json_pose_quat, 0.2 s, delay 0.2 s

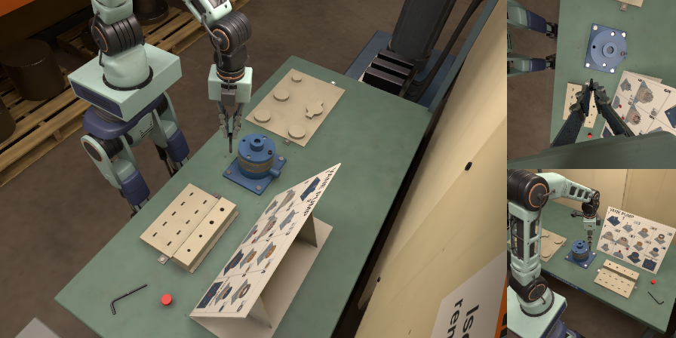R 432 -45 228, -1 0 -100, 89 45 -1, 10. Base. Camera 809 -616 924, -29 55 -78, 86 51 4
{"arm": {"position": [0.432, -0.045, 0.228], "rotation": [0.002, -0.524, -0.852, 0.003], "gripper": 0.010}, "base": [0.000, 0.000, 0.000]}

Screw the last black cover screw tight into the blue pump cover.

{"arm": {"position": [0.425, -0.004, 0.239], "rotation": [0.002, -0.390, -0.921, 0.001], "gripper": 0.000}}
